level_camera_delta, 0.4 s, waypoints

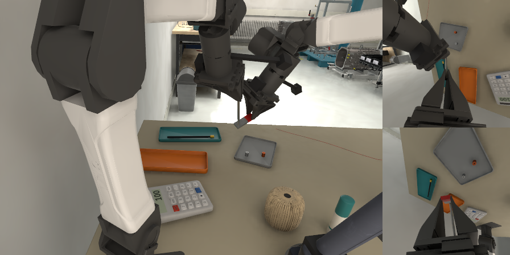R 187 293 648, -44 89 13, 52 37 -77, 19. L 123 209 560, 21 84 51, -33 55 -77, 5. Camera 425, 2 47 88, 100 -3 0

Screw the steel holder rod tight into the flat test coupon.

R501500501500501500490 L498501499519584551495
